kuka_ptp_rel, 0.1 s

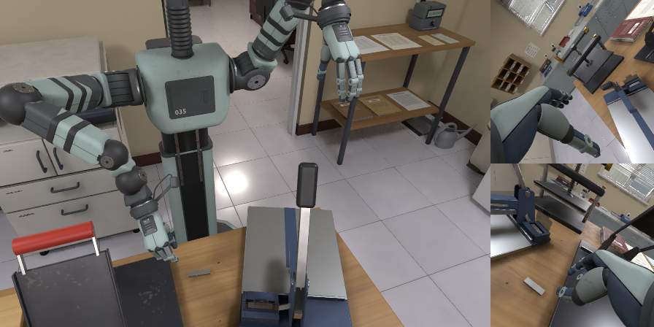R joints 120 43 48 117 35 22 -10, 524 -146 111, 4 35 -93, 99 -13 0, 15, tips 12 20 104, 13 59 105, 5 36 63, -9 33 55. L joints 160 22 50 69 77 -37 -49, 516 223 488, 0 0 -100, -100 0 0, 81, tips 13 10 103, 18 -89 104, 3 -89 105, -11 -90 102. Torso joints 782. Camera 1079 -165 812, -73 26 -63, 33 94 1

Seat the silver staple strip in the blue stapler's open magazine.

R: PTP_REL {A1 -2.90, A2 0.00, A3 -0.20, A4 -0.90, A5 -2.69, A6 1.38, A7 -1.27}
R: GRIP(15.7)
L: PTP_REL {A1 0.01, A2 0.02, A3 0.02, A4 0.05, A5 0.00, A6 0.02, A7 0.02}
